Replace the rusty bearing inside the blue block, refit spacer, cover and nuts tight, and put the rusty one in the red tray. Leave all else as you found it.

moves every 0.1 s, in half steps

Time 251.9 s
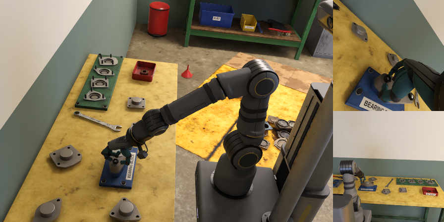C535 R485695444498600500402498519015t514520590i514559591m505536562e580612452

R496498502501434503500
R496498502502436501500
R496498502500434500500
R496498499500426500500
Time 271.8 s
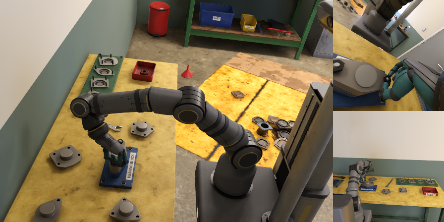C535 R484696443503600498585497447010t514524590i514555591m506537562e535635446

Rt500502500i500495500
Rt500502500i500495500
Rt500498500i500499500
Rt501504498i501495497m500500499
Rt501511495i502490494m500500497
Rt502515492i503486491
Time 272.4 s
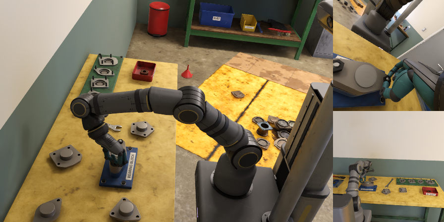C535 R484696443503600498584497447006t515526590i515552591m506537560e535635446

R499498502500508500500t502514493m500500497
R499498504500546500500t502515492i503484491m500500497
R499498504500590500500
R499498504500624500500m500500497
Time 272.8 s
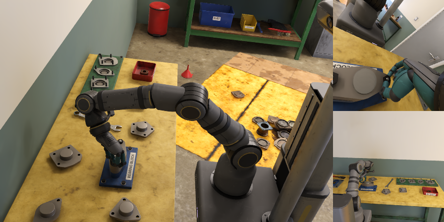C535 R484696443502600498572497431005t515526590i516551591m506537557e536633447

R500500507500640500500t501515492
R500500507498646499500
R501500506498648499500m500500498
R503500507498646499500
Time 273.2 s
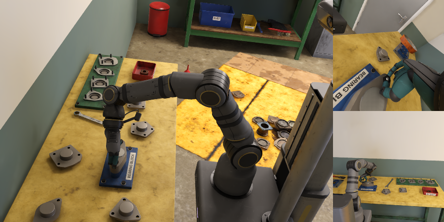C535 R483696443499600497491497401005t515526590i516551592m506537554e549622450

R504500505498646499500
R505500503500644500500
R505500503500638500500
R506500502500620500500
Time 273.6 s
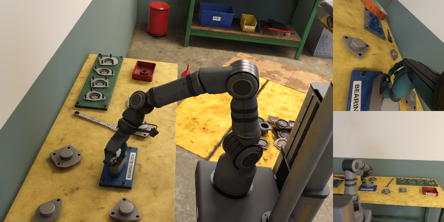C535 R483696444497600498428497431005t515526590i516551592m506537554e569613451

R506500502498600499500
R506500502498582499500
R504500501500570500500
R506500499499562502500
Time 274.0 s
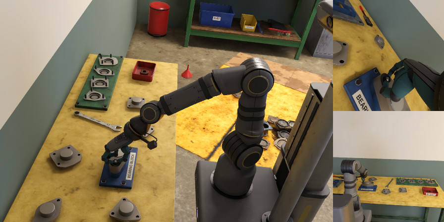C535 R484696444498600500402498481005t515527590i516552592m506537554e578612453

R504500498499558502500
R504500498499560502500
R504500498500564500500
R504500498500574500500
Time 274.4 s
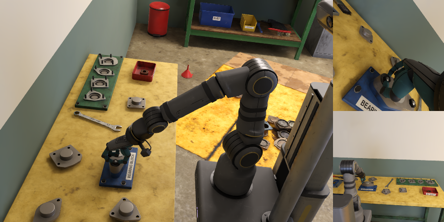C535 R484696444497600500401497515005t515527590i516552592m506537554e580612452

R502500497502584501500
R502500497502604501500
R502500497502624501500
R502500497502638501500
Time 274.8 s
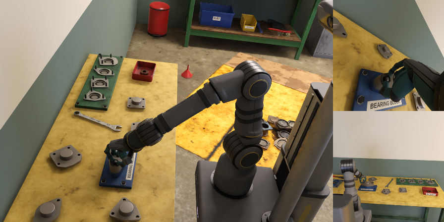C535 R484696444498600502427498568005t515527590i516552592m506537554e574612449

R501500496502644501500
R501500496502646501500
R501500496502640501500
R501500496502604501500
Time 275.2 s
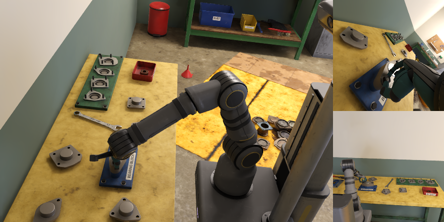C535 R485696444500600503498497600005t514526590i516551592m506537554e557618442

R499500497501560498500
hold
hold
hold
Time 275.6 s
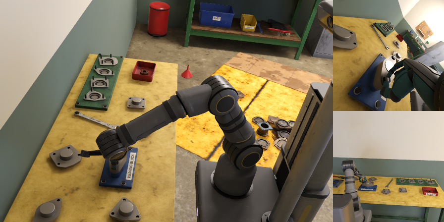C535 R485696444501600504515496599005t514526590i516551592m506537554e552621440

hold
R498498499500498500500t502509496i501490495
Rt500501500i500499500
R500496500t500499500i500501500
R500496500500490500500t500498500i500502500
R499496502500456500500t500497500i500502500
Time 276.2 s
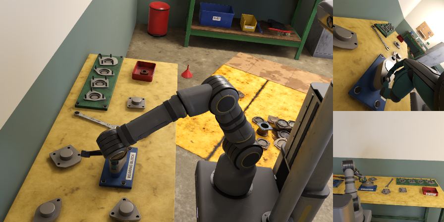C535 R485696443501600504512496599008t514525591i516554592m506537554e552621440

R499498504500416500500t500497500i500502500
R499498504499386502500t500495500i499506499m500500503
R499500504500374500500i499505499m500500505
R501500503500370500500t500498500i499503499m500499506
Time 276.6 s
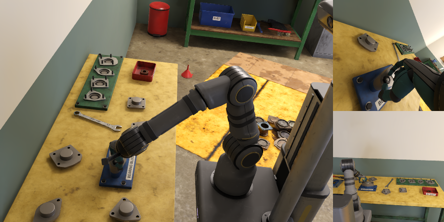C535 R484696444498600503460496592014t514521590i515558592m506537556e564615445

R499502502500378500500i499501500m500500505
R501500503500412500500i499500500m500500504
R499500502500452500500
hold
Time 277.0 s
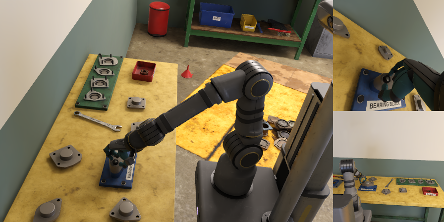C535 R484696444497600503417496556015t514520591i514559592m506536562e575612449

hold
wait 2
Rt500505500i500495500
hold
Ri501495500
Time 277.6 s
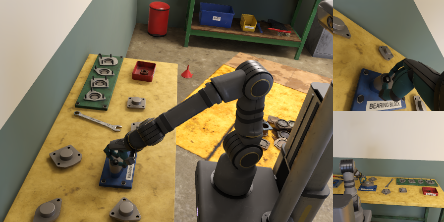C535 R484696444497600502417496555010t514523591i514556592m506536562e575612449

Ri501495500
Ri501495500
Rt501501500i499500500
Rt501503500i500501500
Rt501507496i502490495m500500499
Rt502516491i504481489m500500497
Rt503522486i505476483
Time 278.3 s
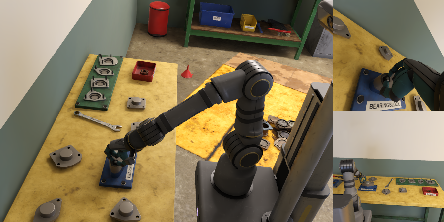C535 R484696444497600502417496556005t515527590i515552592m506537561e575612449

R500500500500508500500i505477483m500500497
R500500500498526499500t503523485i505476482m500500497
R500500500498544499500
R500500500499554502500m500500497
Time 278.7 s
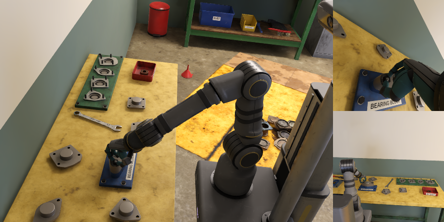C535 R484696444498600502421497562005t515527591i515552592m506537557e573613449

R501500498500554500500
R501502498500554500500
R500502500500552500500m500500498
R500502500500550500500
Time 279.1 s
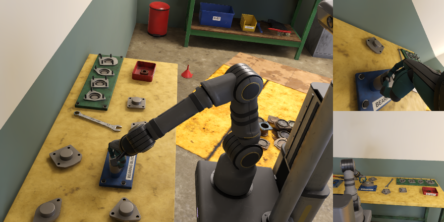C535 R484696444498600503447497585005t515527591i515552592m506537555e567614446

R500502500500550500500
R500502500500548500500m500501499
R500502500500548500500
R500502500500546500500
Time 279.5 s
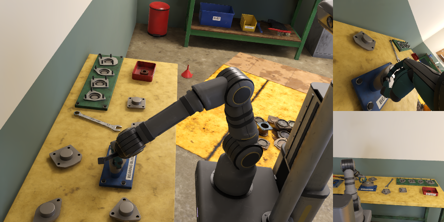C535 R485696444499600503472497596005t514527591i516552592m506537553e561616444

R500502500500544500500
R500502500500544500500
R500502500500542500500
R500502500498542499500
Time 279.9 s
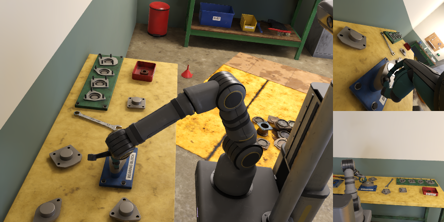C535 R484696444499600503493496600005t513527591i516552593m506538553e556619442

R501502498498534499500
hold
R503502499500512500500
hold
